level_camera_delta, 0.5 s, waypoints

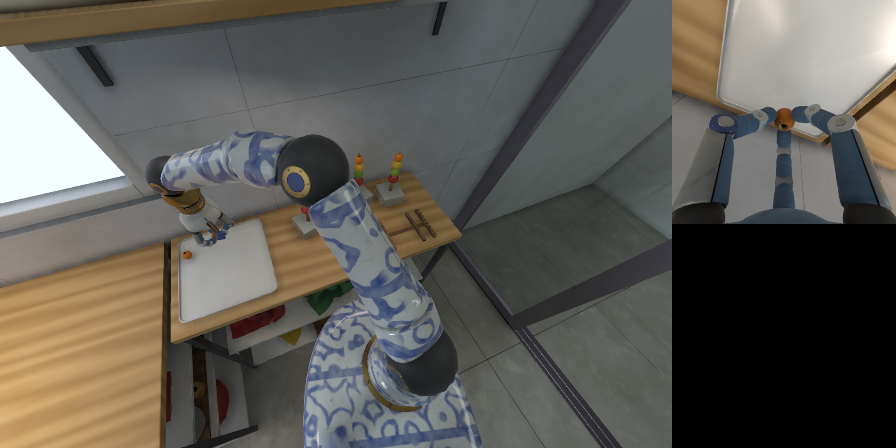R -339 581 383, -7 99 12, -95 -3 -30, 21, tips 0 -18 146, 17 9 146, -15 9 146. Base. Camera 697, 0 81 58, 100 0 0

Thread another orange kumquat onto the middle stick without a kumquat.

R596437561503508499485t500507497i492496496m509494495 B500500500
